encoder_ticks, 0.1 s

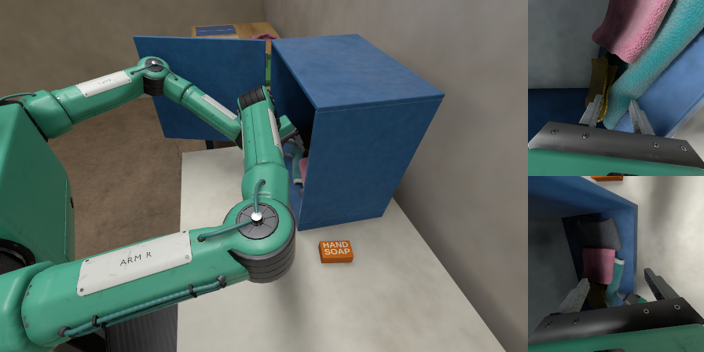R joints 96 15 -90 82 -110 86 167, 714 -14 215, 43 -7 -90, -89 14 -43, 96. L joints 92 25 -117 79 -156 42 8, 844 134 88, 86 -8 -50, -50 2 -86, 47. Torso joints 594. Base. Camera 371 -522 725, 33 63 -70, 89 -46 0
3136,2217,1022,2986,796,3029,3952,96,3090,2332,714,2950,268,2522,2136,47,594,0,0,2048

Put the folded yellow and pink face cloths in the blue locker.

3135,2217,1022,2986,796,3029,3951,95,3086,2326,714,2935,272,2514,2132,23,594,0,0,2048
